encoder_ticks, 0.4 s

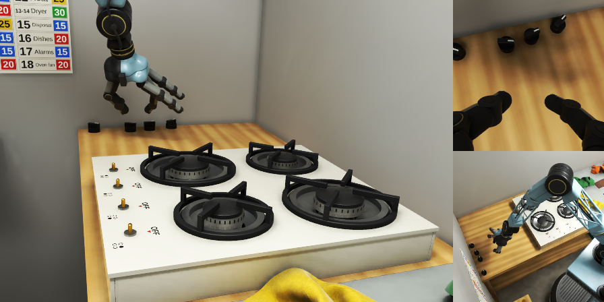R joints -16 40 16 115 56 -2 8, 673 373 105, 35 32 -88, 77 -63 8, 44, tips 0 -35 176, 30 124 157, 0 32 178, -30 125 157. Torso joints 589. Camera 110 -737 365, 60 74 -30, 78 -62 4
1864,2499,2224,3357,2680,2023,2138,44,0,-35,176,30,124,157,0,32,178,-30,125,157,589

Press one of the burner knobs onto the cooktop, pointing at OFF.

1737,2561,2144,3249,2743,2045,2183,44,0,-35,176,30,124,157,0,33,178,-30,125,156,589
